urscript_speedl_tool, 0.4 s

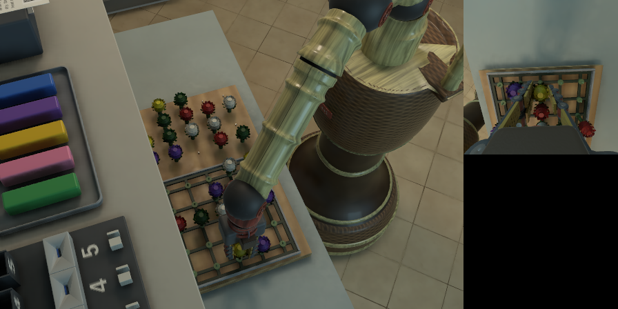R 48 1180 440, 0 100 0, -94 0 -34, 33. Camera 1272, 2 86 51, 100 -2 0

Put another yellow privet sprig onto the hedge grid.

speedl(in_tool([-0.002, 0.001, 0.002, 0.00, 0.00, 0.00]), a=5)
rq_move(163)
